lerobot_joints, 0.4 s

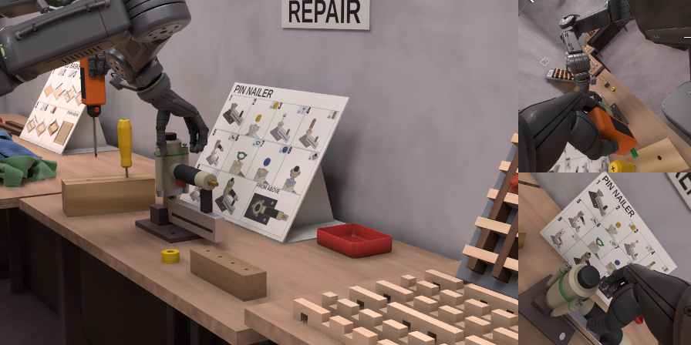R joints 117 36 -117 122 65 -70 88, 493 -99 168, -1 -9 -100, 100 5 -1, 52, tips 13 7 105, 18 72 106, 3 72 105, -10 72 102, -23 73 92. L joints 120 57 -98 111 133 -71 -39, 416 145 306, 1 1 -100, 2 100 1, 35, tips 10 -14 104, 18 -62 105, 4 -63 105, -10 -64 102, -23 -57 92. Torso joints 648. Base. Camera -239 -1509 422, 53 82 -19, 84 -54 0
{"right_j1.pos": 117.1, "right_j2.pos": 35.6, "right_j3.pos": -116.5, "right_j4.pos": 121.7, "right_j5.pos": 64.9, "right_j6.pos": -70.0, "right_j7.pos": 87.6, "right_grip.pos": 65, "right_thumb_x.pos": 12.5, "right_thumb_y.pos": 6.8, "right_thumb_z.pos": 104.6, "right_index_x.pos": 17.7, "right_index_y.pos": 71.6, "right_index_z.pos": 105.7, "right_middle_x.pos": 3.4, "right_middle_y.pos": 71.5, "right_middle_z.pos": 105.3, "right_ring_x.pos": -10.5, "right_ring_y.pos": 72.3, "right_ring_z.pos": 102.2, "right_little_x.pos": -23.3, "right_little_y.pos": 73.3, "right_little_z.pos": 91.6, "left_j1.pos": 120.2, "left_j2.pos": 57.3, "left_j3.pos": -97.9, "left_j4.pos": 110.6, "left_j5.pos": 133.0, "left_j6.pos": -71.2, "left_j7.pos": -38.9, "left_grip.pos": 44, "left_thumb_x.pos": 10.3, "left_thumb_y.pos": -14.1, "left_thumb_z.pos": 104.1, "left_index_x.pos": 17.7, "left_index_y.pos": -61.8, "left_index_z.pos": 105.4, "left_middle_x.pos": 4.1, "left_middle_y.pos": -62.7, "left_middle_z.pos": 105.2, "left_ring_x.pos": -10.3, "left_ring_y.pos": -63.5, "left_ring_z.pos": 102.4, "left_little_x.pos": -23.2, "left_little_y.pos": -56.6, "left_little_z.pos": 91.9, "t1.pos": 648.1, "forward.pos": 0.0, "left.pos": 0.0, "turn_left.pos": 0.0}

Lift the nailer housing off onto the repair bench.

{"right_j1.pos": 117.2, "right_j2.pos": 35.7, "right_j3.pos": -116.4, "right_j4.pos": 121.7, "right_j5.pos": 65.1, "right_j6.pos": -70.0, "right_j7.pos": 87.5, "right_grip.pos": 65, "right_thumb_x.pos": 12.1, "right_thumb_y.pos": 6.8, "right_thumb_z.pos": 104.6, "right_index_x.pos": 17.6, "right_index_y.pos": 71.8, "right_index_z.pos": 105.7, "right_middle_x.pos": 3.3, "right_middle_y.pos": 70.9, "right_middle_z.pos": 105.3, "right_ring_x.pos": -10.5, "right_ring_y.pos": 72.1, "right_ring_z.pos": 102.2, "right_little_x.pos": -23.3, "right_little_y.pos": 73.4, "right_little_z.pos": 91.6, "left_j1.pos": 116.3, "left_j2.pos": 60.9, "left_j3.pos": -98.7, "left_j4.pos": 110.4, "left_j5.pos": 135.0, "left_j6.pos": -75.5, "left_j7.pos": -52.6, "left_grip.pos": 25, "left_thumb_x.pos": 16.0, "left_thumb_y.pos": -59.1, "left_thumb_z.pos": 84.0, "left_index_x.pos": 16.9, "left_index_y.pos": -35.1, "left_index_z.pos": 96.3, "left_middle_x.pos": 3.7, "left_middle_y.pos": -47.2, "left_middle_z.pos": 100.9, "left_ring_x.pos": -9.6, "left_ring_y.pos": -56.3, "left_ring_z.pos": 100.9, "left_little_x.pos": -23.2, "left_little_y.pos": -56.5, "left_little_z.pos": 91.9, "t1.pos": 646.9, "forward.pos": 0.0, "left.pos": 0.0, "turn_left.pos": 0.0}
